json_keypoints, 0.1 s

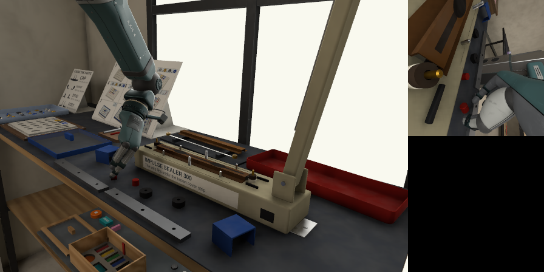R 387 -295 29, 12 50 -86, -99 14 -5, 16, tips 15 25 124, 15 69 125, 6 44 74. Base. Camera -293 -224 310, 87 -39 -28, -40 -92 3
{"arm": {"points": [373.2, -355.0, 132.5, 405.0, -298.0, 30.3, 369.6, -292.9, 28.4], "thumb": [15.1, 25.3, 124.4], "index": [15.0, 68.6, 125.4], "middle": [6.5, 43.8, 73.9]}, "base": [0.0, 0.0, 0.000]}

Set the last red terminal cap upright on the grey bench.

{"arm": {"points": [374.3, -354.4, 123.0, 405.2, -298.3, 20.0, 369.8, -292.5, 18.8], "thumb": [15.2, 25.3, 124.4], "index": [14.9, 68.5, 125.4], "middle": [6.4, 43.1, 73.5]}, "base": [0.1, 0.0, 0.001]}
